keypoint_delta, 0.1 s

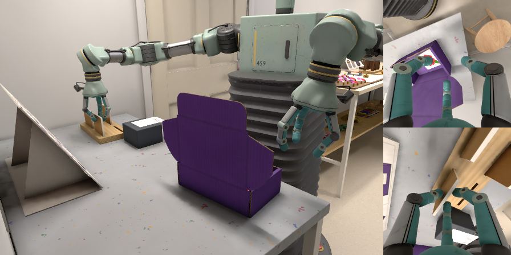R -382 325 1086, 0 100 0, 80 0 60, 24, tips 0 -18 147, 18 10 147, -18 11 147. L 235 252 587, -18 98 6, 75 17 -64, 64, tips 0 40 147, 35 -20 147, -35 -20 147. Base. Camera 416, -1 33 94, 100 3 0

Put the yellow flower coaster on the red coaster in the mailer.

R500502499507500506492500494t500506500i495497500m504497500 L500500500497499502504501497t500500500i500500500m499500500 B500500500
